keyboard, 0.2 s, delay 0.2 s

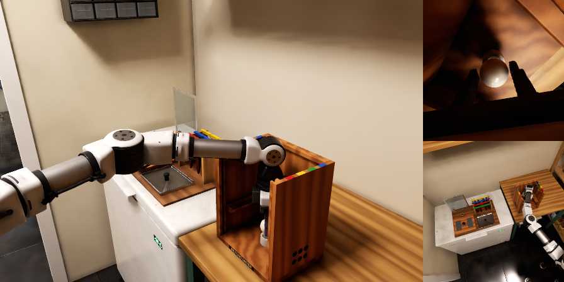R 143 580 788, 1 100 -2, -15 -2 -99, 51. Base. Camera 1504, -1 38 93, 100 3 0

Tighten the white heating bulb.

> f1 x12
